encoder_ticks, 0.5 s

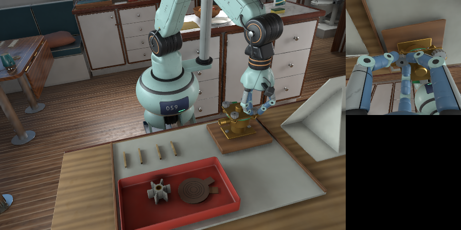R joints -19 22 91 -3 59 150, 479 167 135, -1 1 -100, -64 -77 0, 17, tips 0 -18 146, 12 7 145, -11 13 146. Torso joints 248. Base. Camera 1074 -207 593, -81 15 -56, 24 97 -8
1831,2298,3082,2013,2717,3758,17,0,-18,146,12,7,145,-11,13,146,248,0,0,2048

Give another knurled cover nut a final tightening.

1828,2298,3080,2012,2721,3771,24,0,-23,146,16,10,145,-15,16,146,248,0,0,2048
